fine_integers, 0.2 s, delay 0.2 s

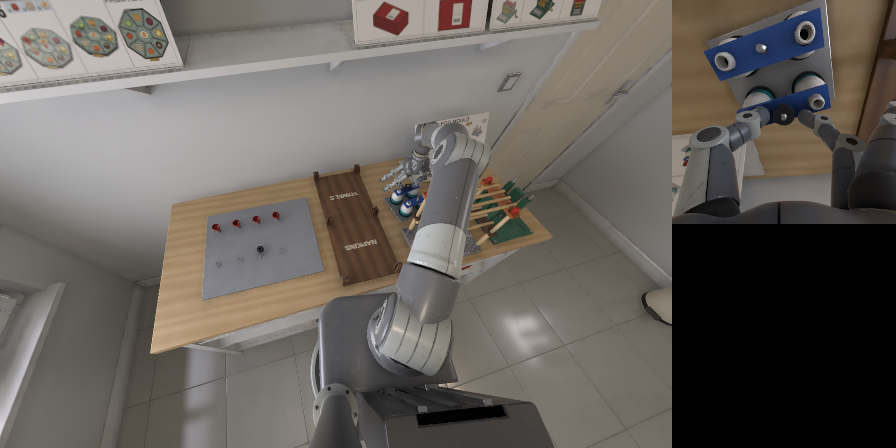R 733 -262 109, 0 -1 -100, -1 100 -1, 37, tips 0 -32 176, 30 125 157, 0 29 178, -30 125 157. Base. Head -5 57. Camera 10 151 923, 54 -4 -84, -8 -100 0
73348,-26244,10860,-146,31392,-98,3735,0,-3155,17554,3035,12517,15659,0,2911,17820,-3034,12515,15662,0,0,0,-810,9973

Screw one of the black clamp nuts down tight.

73286,-26249,10813,-181,31393,-99,2573,0,-2585,17551,3034,12511,15669,0,2158,17821,-3034,12509,15671,2,2,-3,-799,9966
